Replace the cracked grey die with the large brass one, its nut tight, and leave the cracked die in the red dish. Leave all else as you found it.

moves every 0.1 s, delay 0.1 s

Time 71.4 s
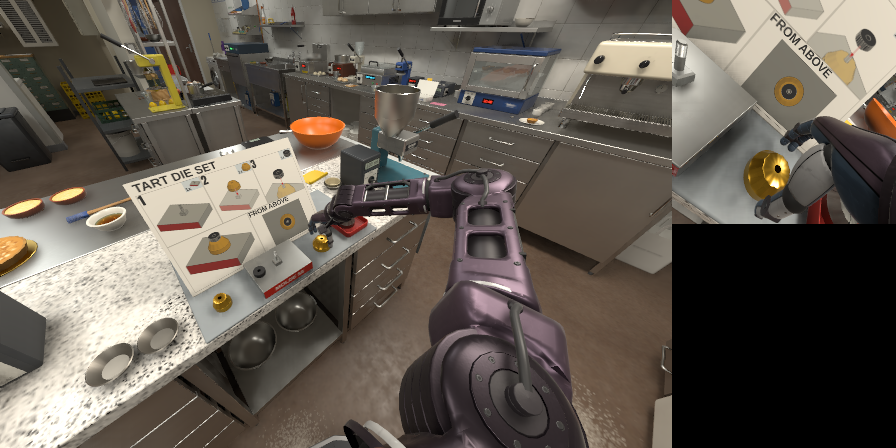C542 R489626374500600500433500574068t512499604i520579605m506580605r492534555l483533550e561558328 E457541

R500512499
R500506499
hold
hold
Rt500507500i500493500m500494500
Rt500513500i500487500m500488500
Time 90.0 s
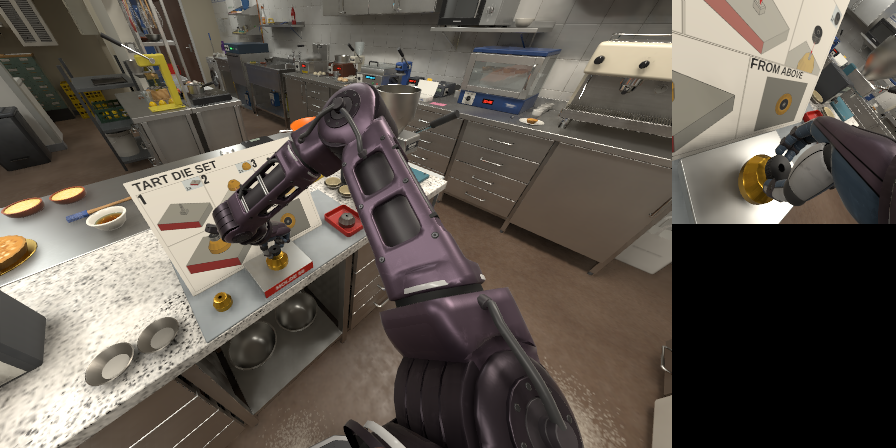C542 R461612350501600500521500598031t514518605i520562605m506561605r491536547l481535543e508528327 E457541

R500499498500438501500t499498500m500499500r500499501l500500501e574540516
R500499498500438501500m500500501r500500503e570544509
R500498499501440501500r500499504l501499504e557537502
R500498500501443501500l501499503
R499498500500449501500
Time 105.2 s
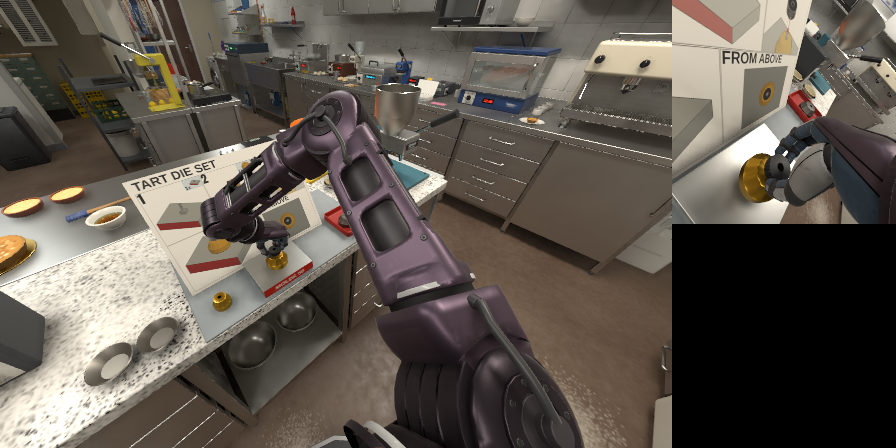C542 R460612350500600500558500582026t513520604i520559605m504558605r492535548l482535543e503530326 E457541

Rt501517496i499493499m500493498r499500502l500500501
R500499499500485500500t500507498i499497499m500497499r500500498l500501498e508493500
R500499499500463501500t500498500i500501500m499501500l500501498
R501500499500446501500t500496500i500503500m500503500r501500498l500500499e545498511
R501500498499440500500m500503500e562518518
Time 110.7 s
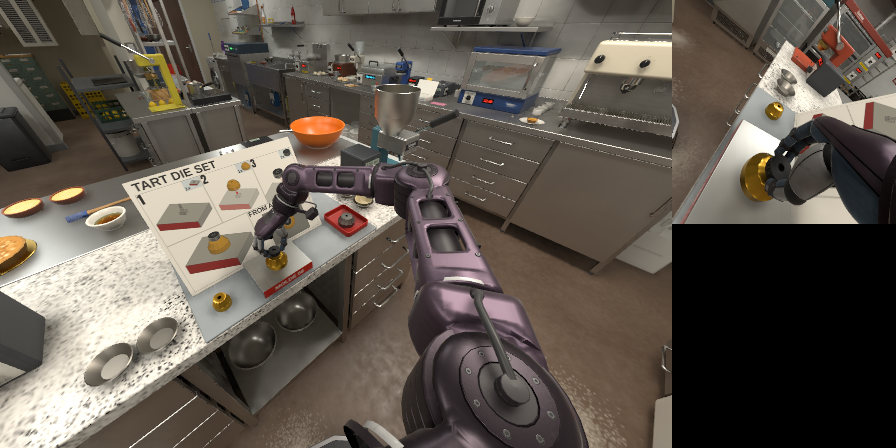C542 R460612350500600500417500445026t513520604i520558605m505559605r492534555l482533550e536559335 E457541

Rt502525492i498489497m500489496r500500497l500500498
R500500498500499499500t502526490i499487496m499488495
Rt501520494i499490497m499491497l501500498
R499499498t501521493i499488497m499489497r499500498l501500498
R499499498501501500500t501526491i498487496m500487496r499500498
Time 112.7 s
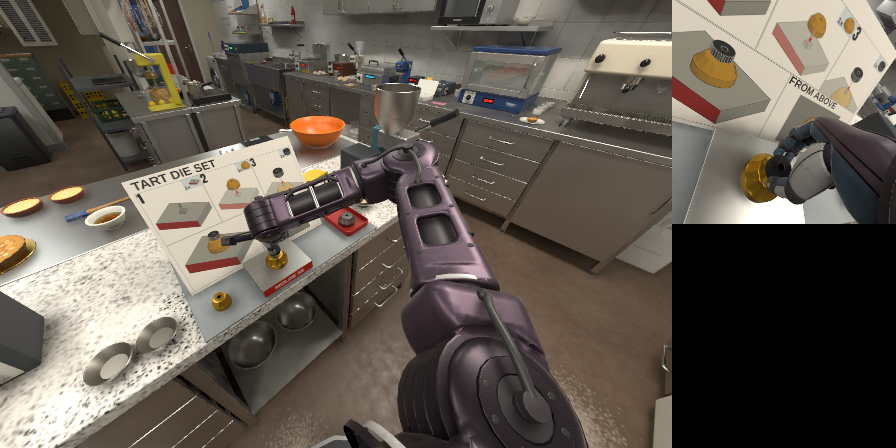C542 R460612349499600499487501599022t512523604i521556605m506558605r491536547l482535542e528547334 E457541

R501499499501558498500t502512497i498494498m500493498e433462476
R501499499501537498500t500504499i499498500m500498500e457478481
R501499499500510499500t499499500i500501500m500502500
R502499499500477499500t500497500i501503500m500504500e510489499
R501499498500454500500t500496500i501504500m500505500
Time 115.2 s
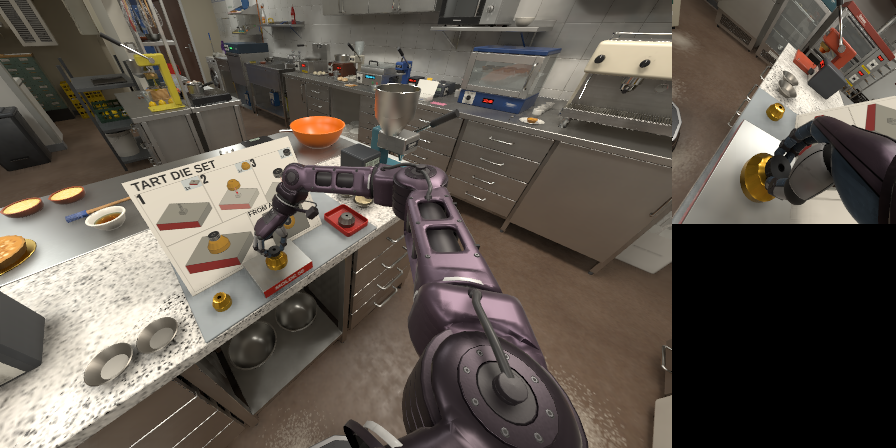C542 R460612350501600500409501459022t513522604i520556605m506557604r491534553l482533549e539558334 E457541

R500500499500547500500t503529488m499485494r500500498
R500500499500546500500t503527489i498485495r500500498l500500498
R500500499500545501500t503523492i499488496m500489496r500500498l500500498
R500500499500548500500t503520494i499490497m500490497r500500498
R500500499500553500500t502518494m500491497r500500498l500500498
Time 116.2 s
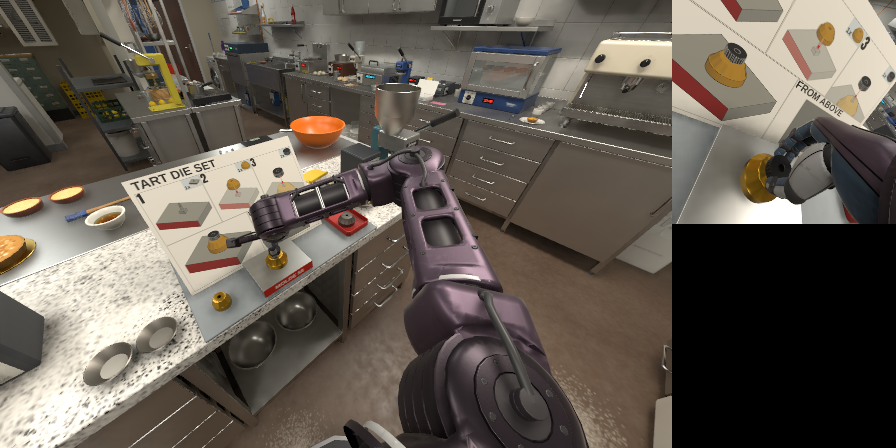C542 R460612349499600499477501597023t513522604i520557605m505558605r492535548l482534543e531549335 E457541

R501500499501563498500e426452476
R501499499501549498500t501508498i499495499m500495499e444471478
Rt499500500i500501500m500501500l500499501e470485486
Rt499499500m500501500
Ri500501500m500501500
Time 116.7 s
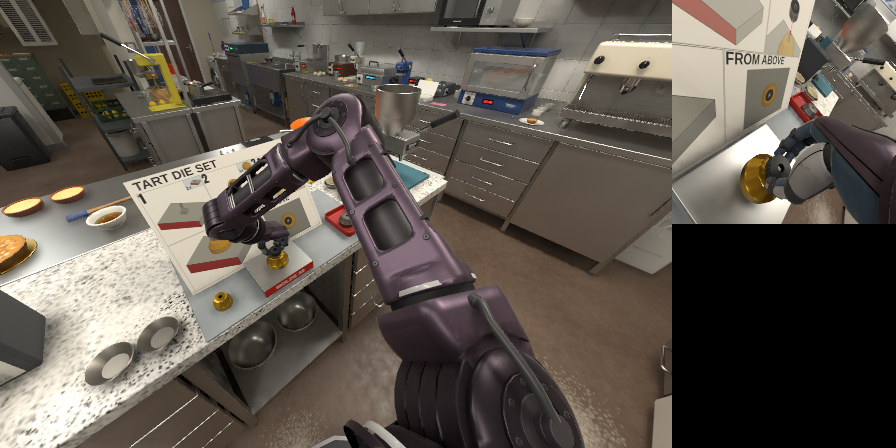C542 R461612350500600500557500582025t513520605i520558605m505558605r492536547l481535543e504530326 E457541

hold
Rm500499500
Rt499502500
R500499498500495500500t499498500i500504500m500502500
R500499498500475500500m500503500e515493502
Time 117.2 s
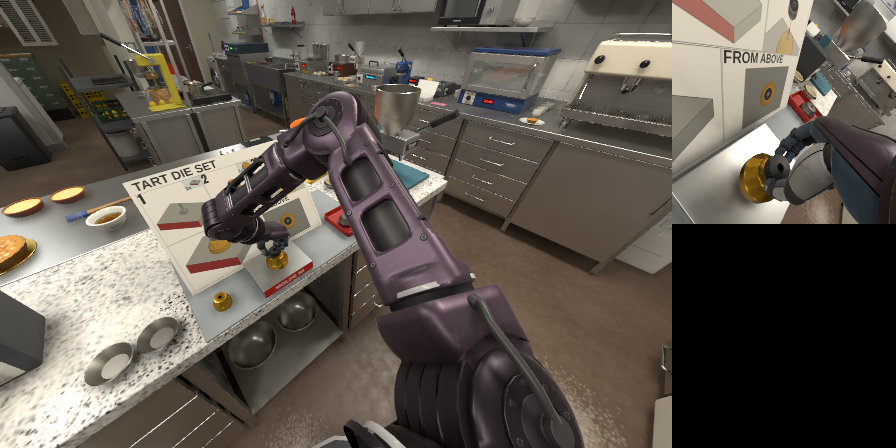C542 R461612350500600500557500582026t513519605i520559605m505558605r492536547l481534543e503531326 E457541

R500500499500454501500t499497499m500503500
R501500498499442501500t500498500r500500501l501500501e554506514
R500499497499440500500r500498505l501498502e568527519
R500499498500439501500l501499504e574540516
R500499500501439501500r500499503e570544509
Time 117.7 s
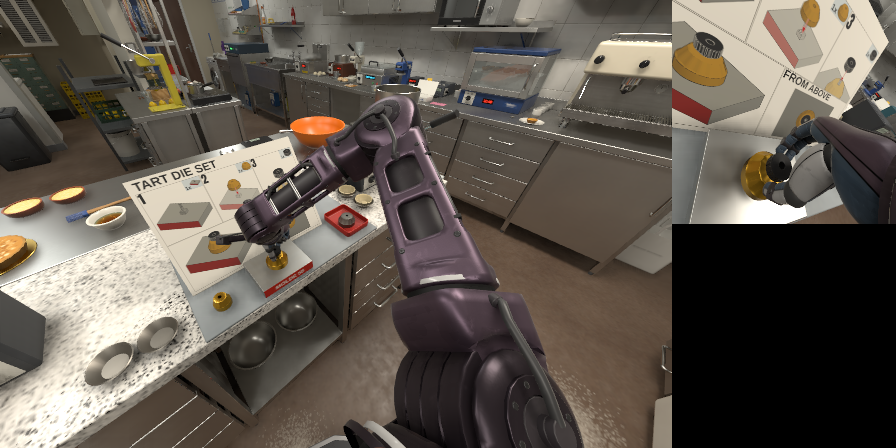C542 R460612349501600499479501598033t513516604i520562605m505562605r492534550l482533545e521533331 E457541

R500499500501442501500r500500502l500500502e556536502
R501499500500444501500r500500502l500500501
R500499499500450501500l500500501
R499499500500456501500r500500502l500500501
R499499500500460501500l500500501e506512500
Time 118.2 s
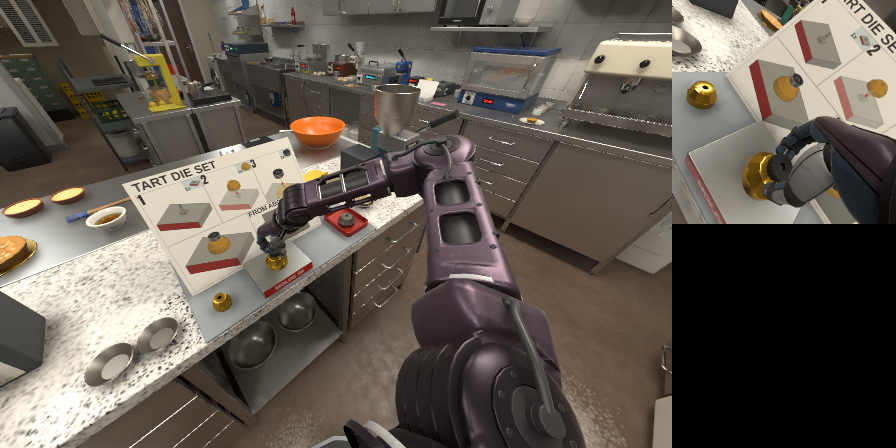C542 R460613349501600500409501541033t513516605i520562605m505562605r492534554l482533548e543546333 E457541

R499499501500459501500l500500502e503525502
R500499500500457501500r500500501e499533503
R500499499500453501500t500505500i500495500m500495500
R500500498500448500500
R499499498500447500500t500505500i500494500m500495500
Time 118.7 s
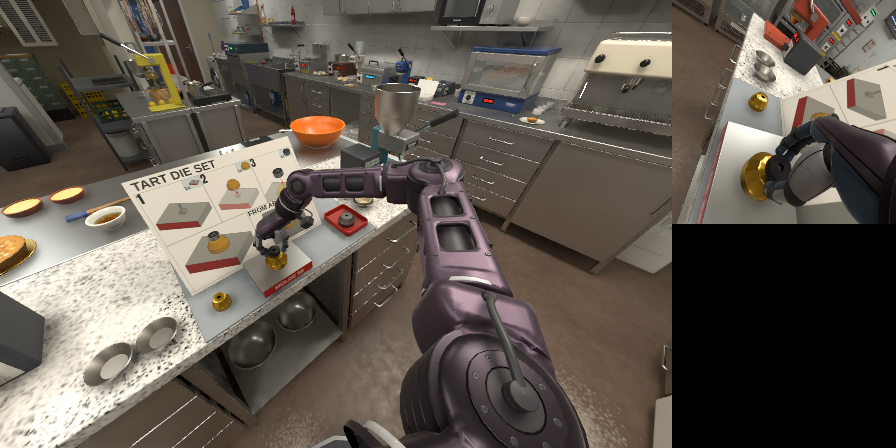C542 R460612350501600500408501461027t513519605i520559606m505559605r492534556l482533550e540557334 E457541

R499499498500463501500t500503499i500498499m500499499
R499499498500488501500t500514496i499494498m500495498r500500498l500500498
R500500499501522500500t501527491i498489497m499490496l501500498
R500500499501545499500t502531487i498487496m499487495r500500497
R500499498500553499500i498486496l501501498
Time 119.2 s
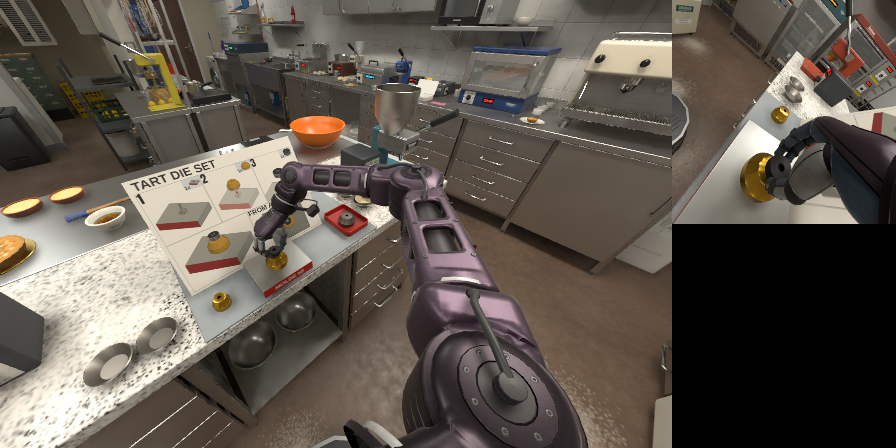C542 R460612350501600500409501459022t513522604i520557605m505557604r492534554l482533548e539558334 E457541

R500499499500549500500t503530487i498484495m500485494r500500498
R499500499500546501500t503529488r500500498l500500498e515484496
R499500498500545501500t503527489i498485495r500500498l500500498
R499500498500544500500t502525491i498487496m500487495r500500498
R499500498500548500500t502521493i498489497m500490497r500500498l500500498
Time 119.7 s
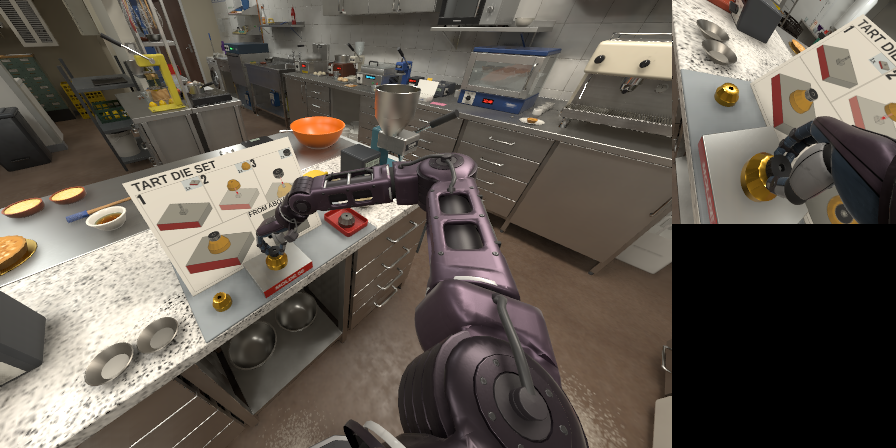C542 R460613350500600500404500529021t512523604i520556605m505557605r492534551l482533546e546553333 E457541

R499499499500553500500t502518494i498491497m500491497r500500498
R500500499500558500500t503515495i499492498m500492497r500501498l500501498
R500500499500561500500t503514496i499493498m500493497e459496506
R499500498500562499500t503516496i499491498m500491497e447479504
R499500498500562499500t503519494i498489497m500489496r499501499l500501499e432455496
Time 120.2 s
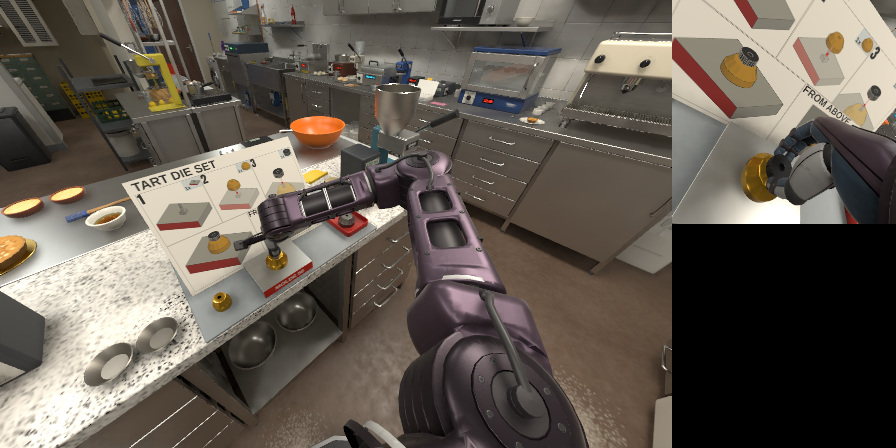C542 R460612349499600499465500594023t512522604i520557605m505558605r492534548l482534543e537552334 E457541

R500500498500562498500t503524492i498488497m500487496e424444485
R501499499501563498500i498487496m499487495e425451477
R501499499501550498500t502512497i499493499m499493498e443470478
R501499499500528499500t499500500i499500500m500501500r501500500e468483485
R501499499500497499500t500498500i500502500m501502500
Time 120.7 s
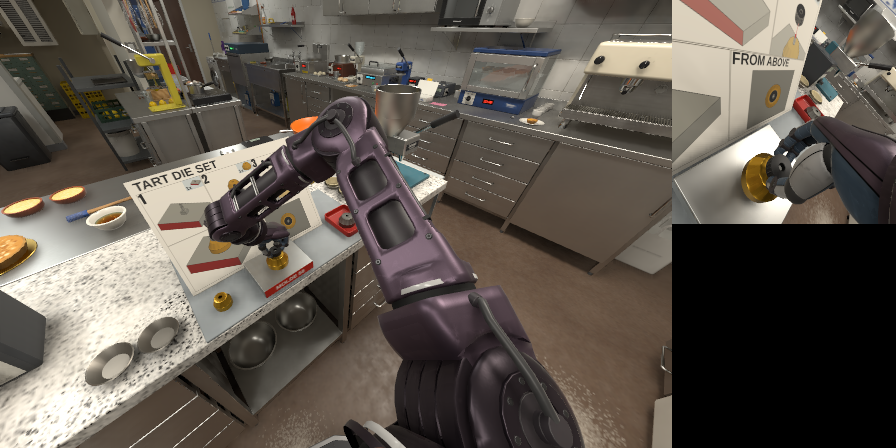C542 R461613350499600500557500582023t512522604i521557605m505558605r491535547l482535542e504531327 E457541

R501499498500467499500t500497500i500504500m501504500
R501500498500447499500t500497500i500504500m500504500e541498510
R500500497499439500500m500502500e560515517
R500499498499438500500i500501500m500499500e571532518
R500499499500438501500t500499500m500499500r500498502l500498502e574542513
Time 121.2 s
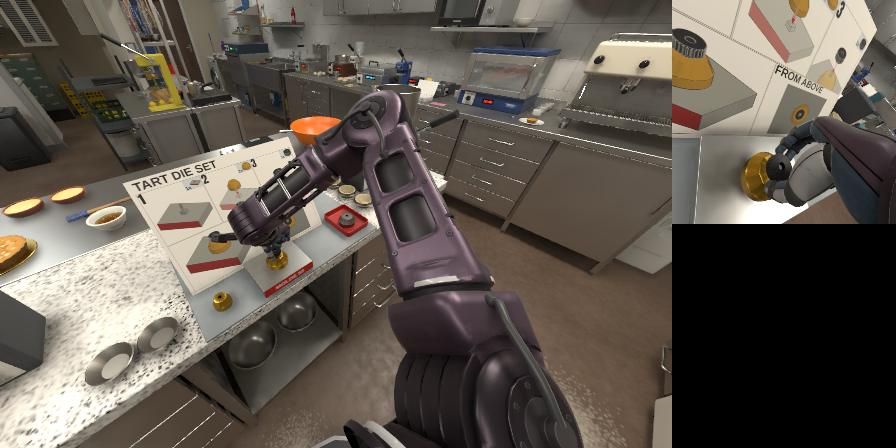C542 R460613349501600499481501598031t512518604i520562605m505562605r492535547l482535542e523534332 E457541

R500499499501440501500t500499500r499499505l500498505e565543506
R501499499501443501500m500501500l500499504
R501499500500446500500r500500503l500500502
R500499500500452501500r500500502l500500501
R499498501500457501500l500500501e508508499
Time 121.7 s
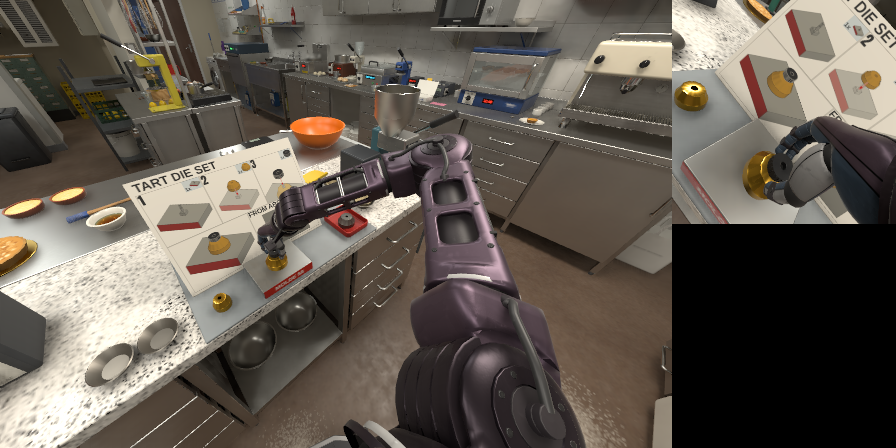C542 R460613349502600500410502543032t512517604i521562605m505562605r492534552l482533547e543545333 E457541

R499498501500460501500r500500502e506521501
R499499500500458501500l500500501e501532503
R500500499500456501500i499500500r500500502l500500501e495534504
R500500499500451501500t500505500i499494500m500496500l501499502
R499499498500445500500
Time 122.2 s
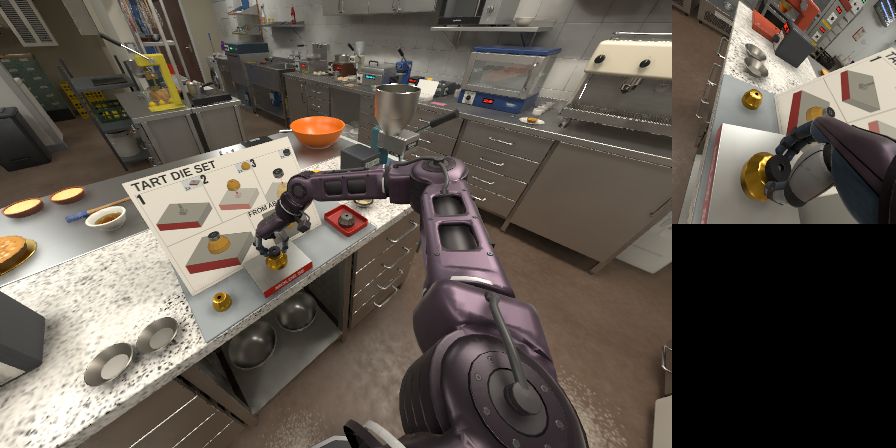C542 R461613350501600500404501472031t512518604i520561605m505562605r492534555l482533549e542557334 E457541

R498499498500452501500t500505500i500494500m500496500
R499499498500472501500t500502500i500500499m500496500
R500499499500490500500t500501500m500496501
R500499499t500507498i500496499m500498499
Rt501519495i499489498m500493497r500500498l500501499
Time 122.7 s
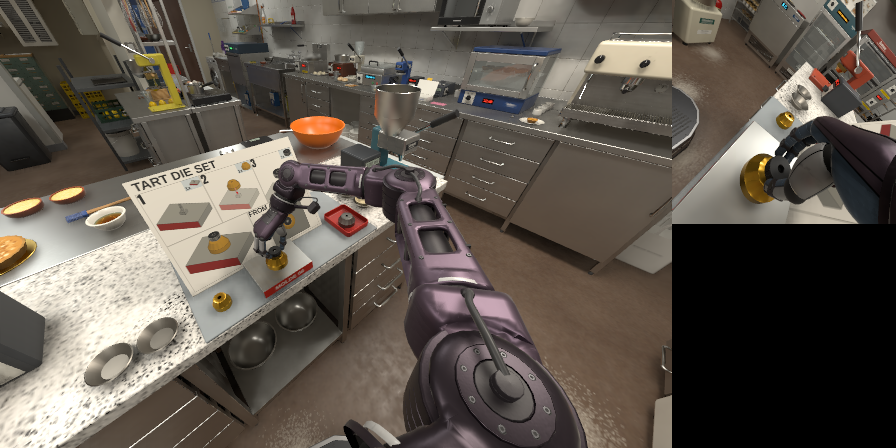C542 R460612349500600499425499433026t513519605i520558605m505558606r492534555l482532550e533560335 E457541

Rt501525492i499486497m499490495l500500498
Rr500500497l501500498
R499499499501502500500t501524492m499489496l501500498
R499500499500515500500r500500498l501500498
R500500499500529500500t501525491i497488496r500500498l500500498e524493498
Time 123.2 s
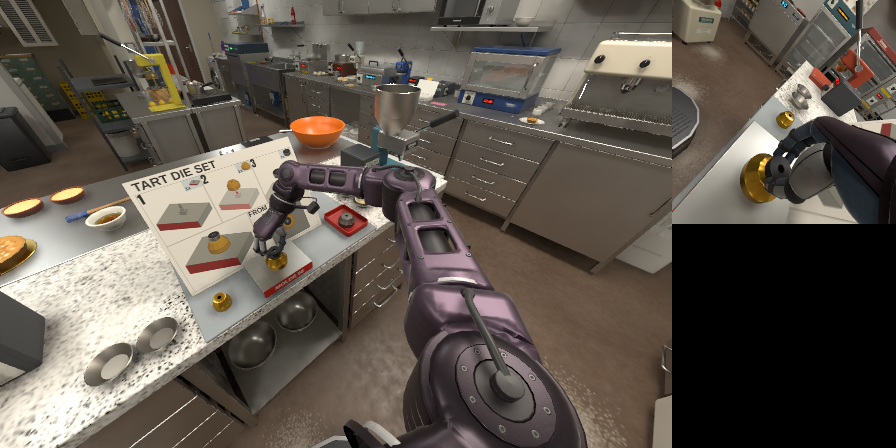C542 R460612350500600500421500439022t513521605i521554605m504556605r492534552l483533547e534560335 E457541

R500500499500537500500t502527490i497488496r500500498l500500498
R500500499501539500500r500500498l500500498
R500500499501539500500t503528489i498486495m501488495r500500498
R500500499500539500500t504529488i498485495m501487495r500501498l500501499
R500500499499539500500l500501499
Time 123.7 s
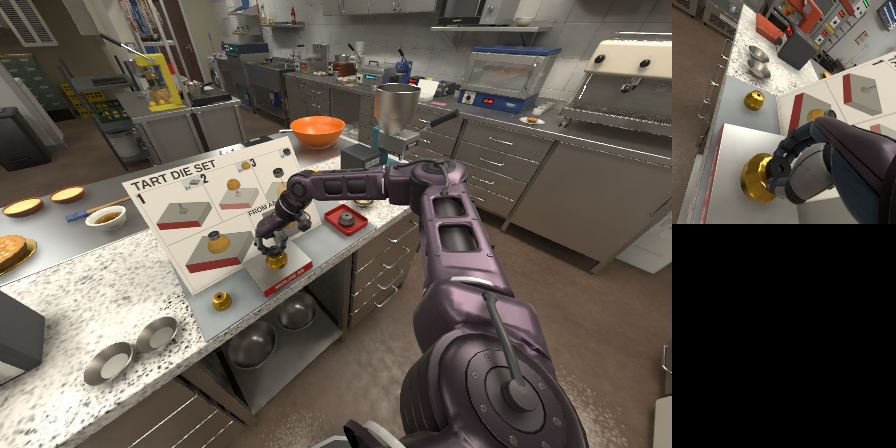C542 R460612350500600501400501492021t511522604i521555605m505557605r492533549l482533544e544556334 E457541

R500500499499539500500t505521493i497489497m499489496r500501498
R500500499500540500500l500501499
R500500499500540500500t506522492i497488496m499488495r499501499
R500500500501540500500t506519494i498489496m500490496e488499503
R500500500501540500500t506521493i498487496m500488496
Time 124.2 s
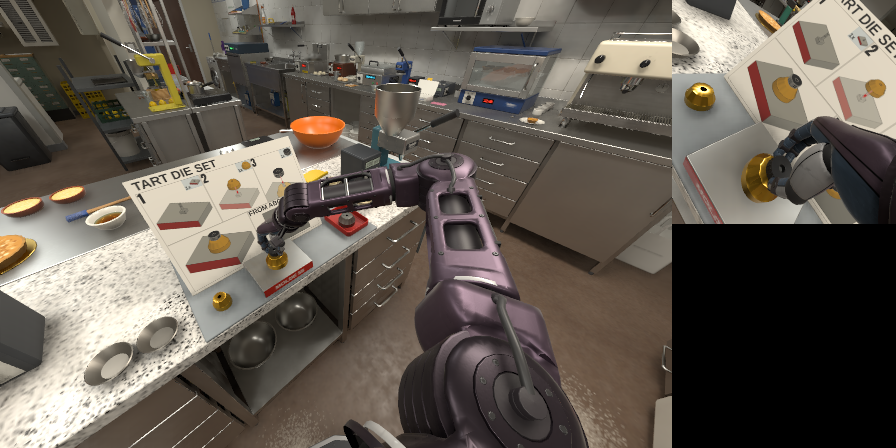C542 R460613349500600500420500560021t510522604i521555605m505558605r491535547l482535543e545553333 E457541

R500500500500540500500t507525491i497486495m500486495r500501499
R500500500500538500500t509528489i497484495m499485494e476499504
R501500500500530500500i496485495
R501499499500490500500t512527490
Rt514527490
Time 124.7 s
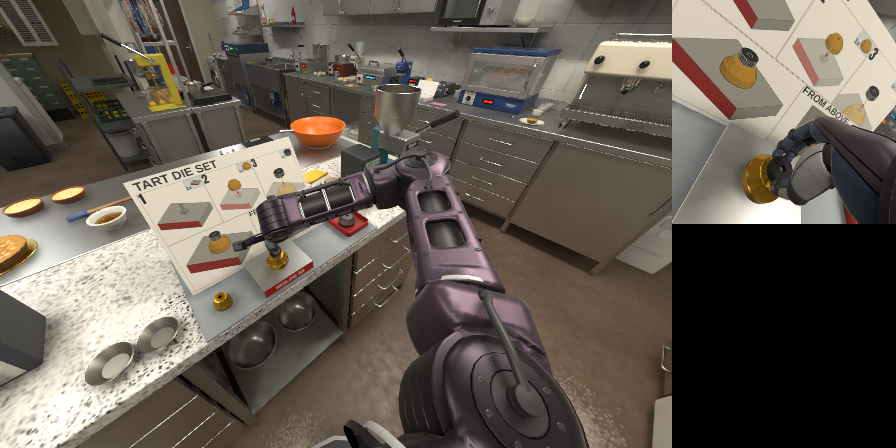C542 R460613349500600500452500588020t506523604i521553605m505558605r492536547l482535543e539553335 E457541

hold
R500500499
hold
R500499498500500500500t510526490m500487495
hold
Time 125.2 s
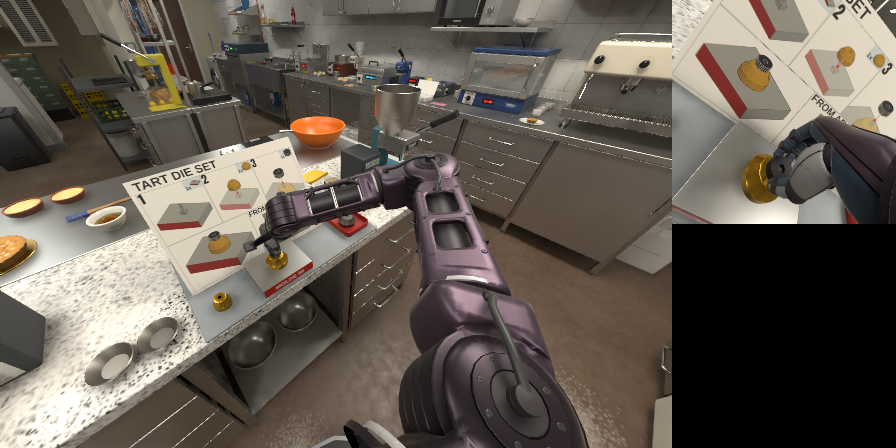C542 R460612349499600500441500581021t511522604i520555606m505557605r492536547l482535543e541553334 E457541

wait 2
R500499498500500500500
hold
Rt511526490
hold
Rt510521493i498487496m500489496
Rt504508499i499495499m500496499
Rt500499500i500501500m500501500
Rt500497500i499503500m500503500
Rt500496500i499505500m500504500
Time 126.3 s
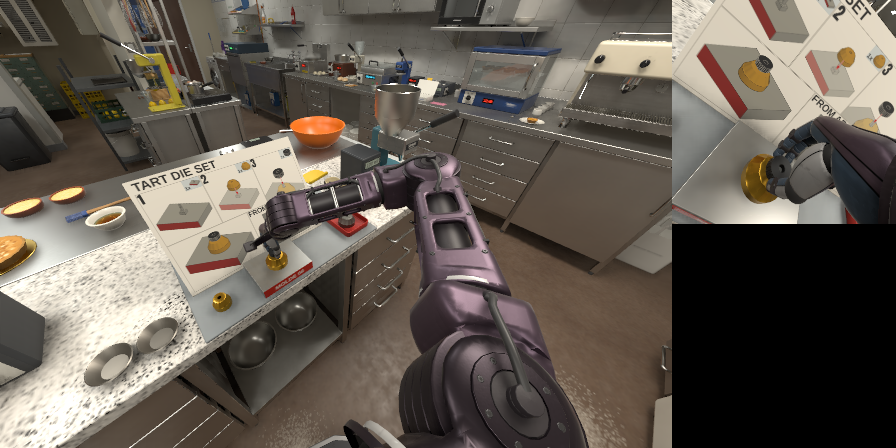C542 R460612349499600500441500580023t511521605i521556606m505559605r492536547l482535543e541553334 E457541

Rt501488499i499513499m500512499r500500501l500499502
Rt501490500i500512499r500498505l500499505
Rt501494500i500507500m501504500r500499504l500499503
Rt501499500i500501500r500499506
Ri500498500l500500501
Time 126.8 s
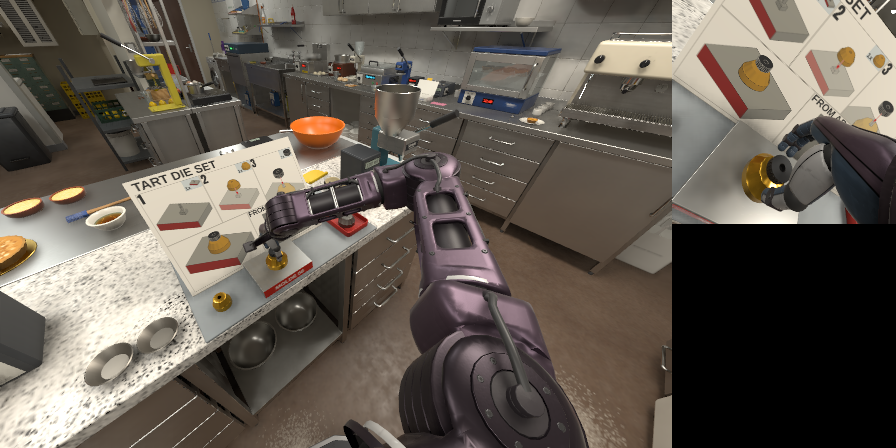C542 R460612349499600500441500581047t512510604i520569605m505570605r492534550l482534546e541553334 E457541

R500498499r500499504
R500491499500501500500r500500502
R500481499t500495500i500505500m500504500l500500501
R501469497500499500500t500487500i500513500m500513500l500500501
R505461494500497499500m500512500l500500501
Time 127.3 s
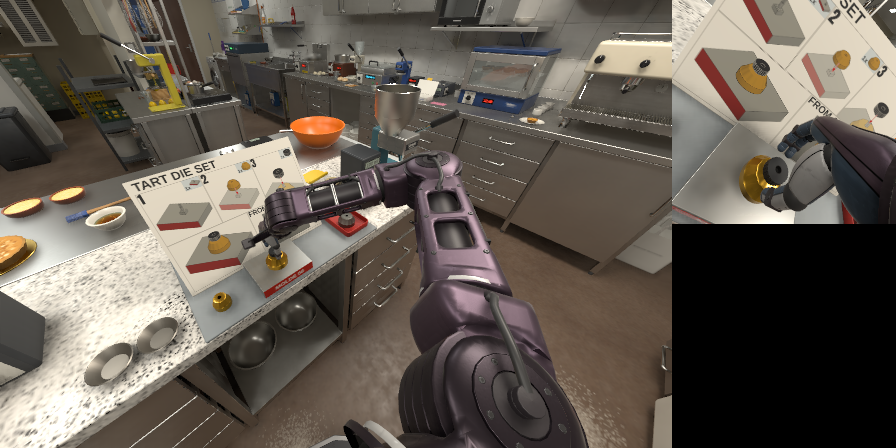C542 R460608349499600500442500581049t512508604i520570605m506570605r492534555l481533548e542551334 E457541

R511459487500496499500l501499502
R517462480500495500500
R520469477500495500500l501500501
R520477477500495499500e522492492
R516484479500496499500
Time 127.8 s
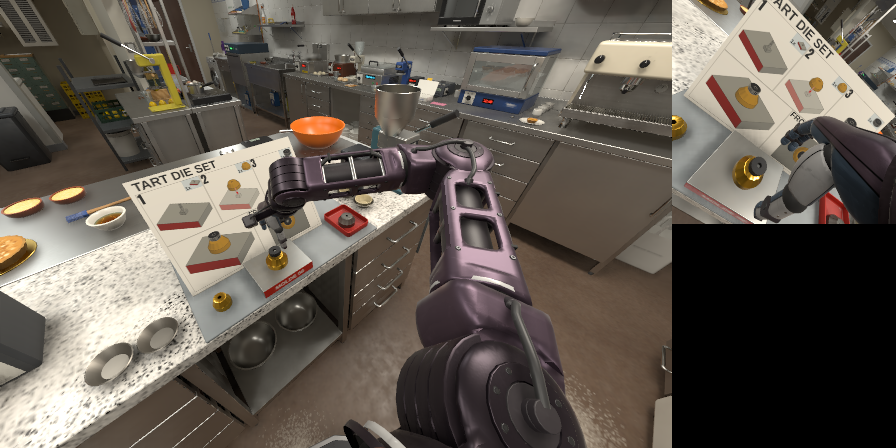C542 R467590342500600500436500577070t512498604i520580605m506581605r492534555l482533550e551546331 E457541

R513488483
R508493490
R503497495
hold
hold
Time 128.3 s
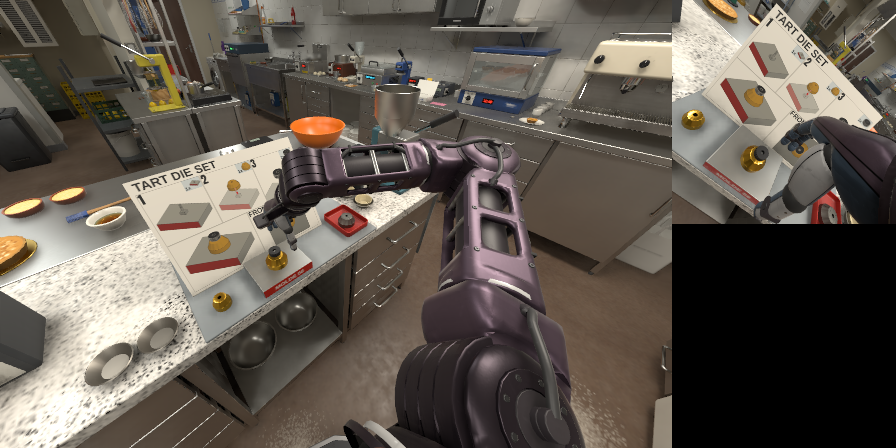C542 R472586337500600500434500575070t512498604i520580605m506581605r492534555l482533550e555545329 E457541

hold
hold
hold
R499500500
hold
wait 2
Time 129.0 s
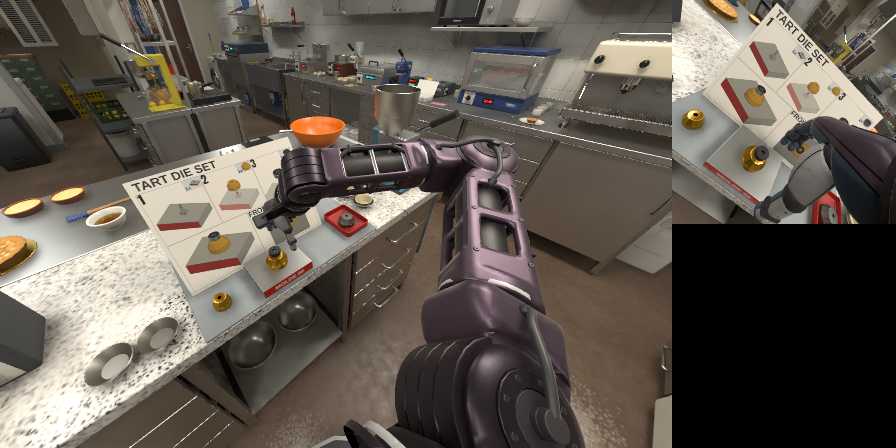C542 R472586337500600500434500575070t512498604i520580605m506581605r492534555l482533550e555545329 E457541

hold
hold
hold
hold
hold
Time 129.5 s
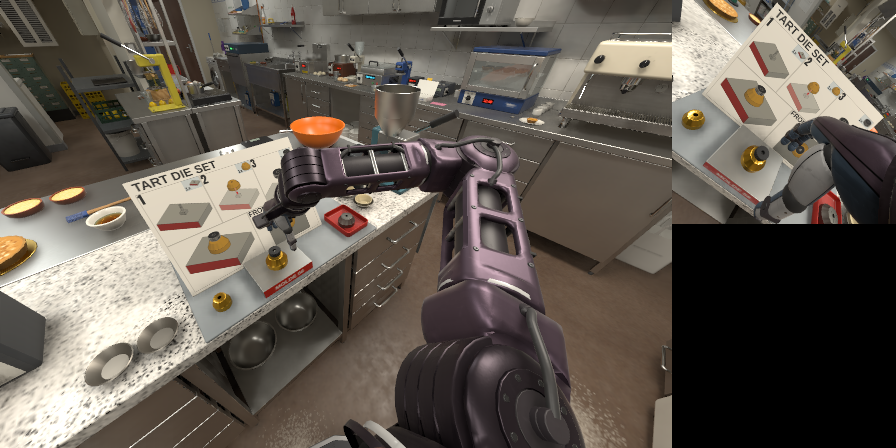C542 R472586337500600500434500575070t512498604i520580605m506581605r492534555l482533550e555545329 E457541

hold
hold
hold
hold
hold
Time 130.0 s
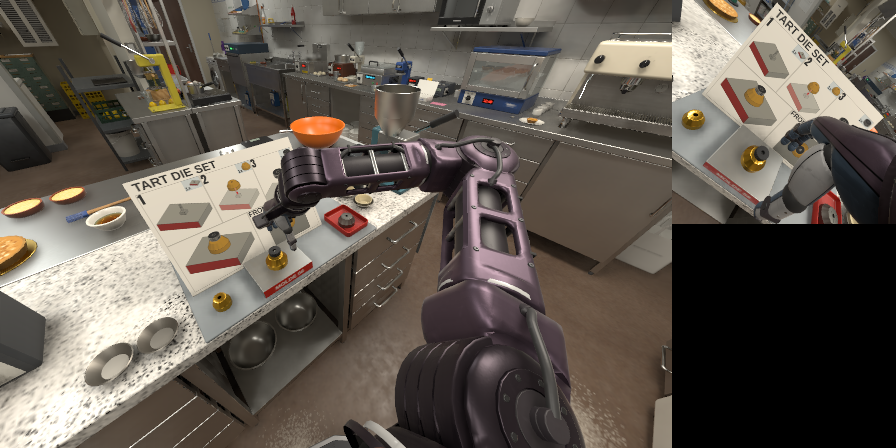C542 R472586337500600500434500575070t512498604i520580605m506581605r492534555l482533550e555545329 E457541

done
